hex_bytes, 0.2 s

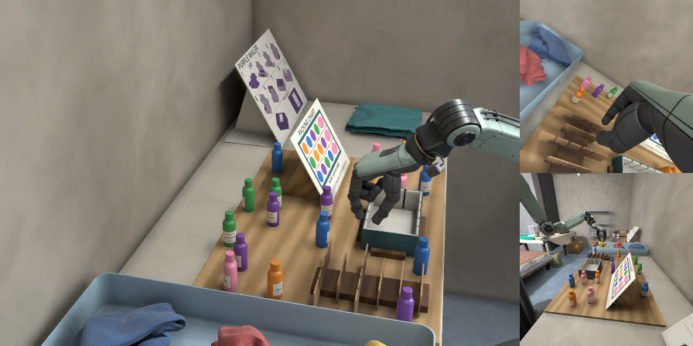R 223 699 1164, -8 100 3, -91 -9 40, 5, tips 20 39 148, 21 73 150, 8 53 90, -13 49 80. Base. Camera 908, 0 46 89, 100 0 0

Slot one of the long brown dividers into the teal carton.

7F87E391A800800800F4A800800800800800800800800800800800800800800800
